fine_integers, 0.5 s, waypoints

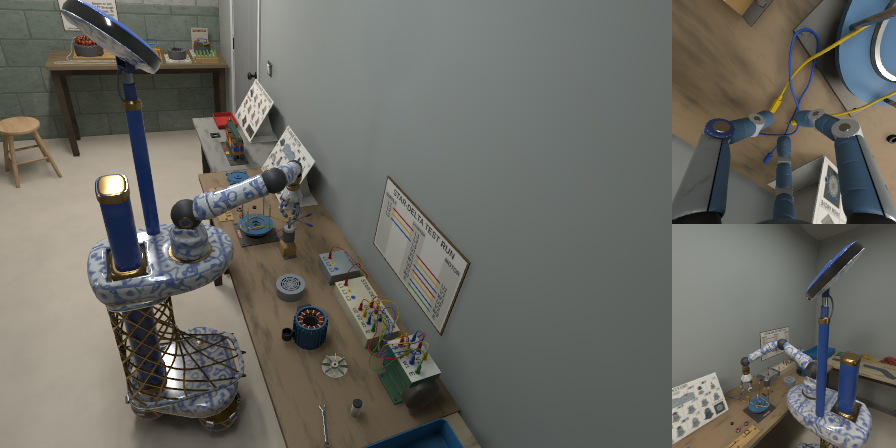R 547 211 89, 1 0 -100, -32 95 -1, 30, tips 0 -23 147, 20 12 146, -20 11 147. Base. Camera -66 -1369 1302, 38 71 -59, 91 -40 11
54676,21106,8939,-5121,30901,-73,2984,0,-2295,14669,2008,1163,14630,-1964,1119,14670,0,0,0

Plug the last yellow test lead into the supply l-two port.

56622,20985,3542,-6405,30711,99,2989,0,-2294,14673,2012,1172,14626,-1940,1099,14659,0,5,0
